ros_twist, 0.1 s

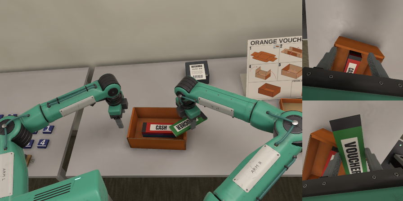R 548 -327 143, -1 0 -100, -92 -38 1, 55. L 608 -44 167, -1 0 -100, 99 -11 -1, 72. Base. Camera -92 -222 1070, 65 3 -76, -11 -98 -14

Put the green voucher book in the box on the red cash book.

right_twist: {linear: {x: 0.126, y: 0.196, z: 0.002}, angular: {x: 0.03, y: -0.06, z: -1.84}}
right_gripper: {position: 0.049}
left_twist: {linear: {x: 0.000, y: 0.000, z: 0.000}, angular: {x: 0.00, y: 0.00, z: 0.00}}
left_gripper: {position: 0.072}
cmd_vel: {linear: {x: 0.000, y: 0.000}, angular: {z: 0.00}}
